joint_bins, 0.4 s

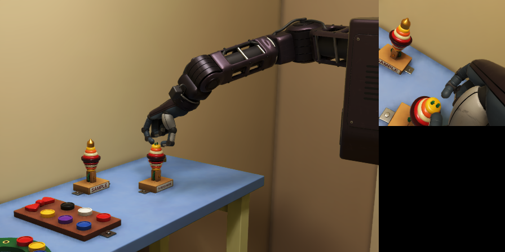R joints 93 35 -106 99 52 -59 89, 580 -76 94, 2 17 -99, 99 -13 0, 14, tips 15 21 90, 15 56 91, 6 38 54, -8 35 48, -19 34 43. Torso joints 528. Camera -170 938 424, 54 -82 -22, -83 -55 2

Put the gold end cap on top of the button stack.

130 153 120 114 138 146 95 46 128 128 129 128 129 129 128 127 134 128 127 132 128 127 131 127
